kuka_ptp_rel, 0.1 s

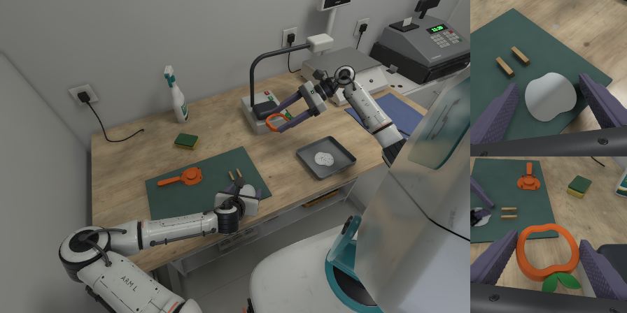R joints 69 31 -34 61 -81 88 -57, 624 -146 161, 16 81 -56, 98 -19 0, 90. L joints 95 44 -113 134 28 -56 -98, 462 51 25, 63 -40 -66, -54 -84 0, 89. Torso joints 328. Base. Camera 44 174 740, 63 -15 -77, -32 -94 -8

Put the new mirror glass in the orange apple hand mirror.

R: GRIP(79.6)
L: PTP_REL {A1 -0.05, A2 -0.04, A3 0.01, A4 -0.07, A5 -0.10, A6 0.04, A7 0.02}
L: GRIP(48.6)
